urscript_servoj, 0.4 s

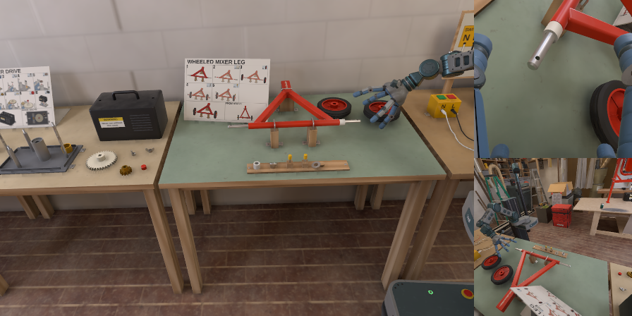R joints 98 -17 42 87 -58 27 54, 365 -559 128, 76 4 -65, -5 -99 -11, 160, tips 0 -93 158, 93 0 157, 0 93 157, -93 0 157. Torso joints 566. Base. Camera 756 777 875, 11 -79 -60, -99 -9 -6
servoj([1.7056, -0.2965, 0.7304, 1.5199, -1.0082, 0.4723, 0.9452])
rq_move(0)
set_thumb([0.000, -0.093, 0.158])
set_index([0.093, 0.000, 0.157])
set_middle([0.000, 0.093, 0.157])
set_ring([-0.093, 0.000, 0.157])
set_torso([0.566])
set_base([0.000, 0.000, 0.0000])

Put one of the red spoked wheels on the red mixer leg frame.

servoj([1.6062, -0.3543, 0.6271, 1.3435, -0.6021, 0.8547, 0.6167])
set_thumb([0.000, -0.094, 0.158])
set_middle([0.000, 0.093, 0.158])
set_base([0.000, 0.000, -0.0001])
